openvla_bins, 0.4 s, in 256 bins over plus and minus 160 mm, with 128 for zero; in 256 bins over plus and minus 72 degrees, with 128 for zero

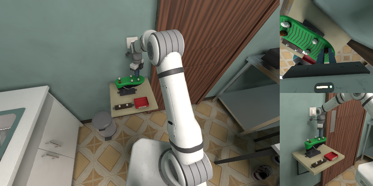R -21 -144 856, 0 62 79, 57 -65 51, 13. Camera 749, 0 -61 -79

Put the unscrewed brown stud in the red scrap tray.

127 128 127 128 75 61 16
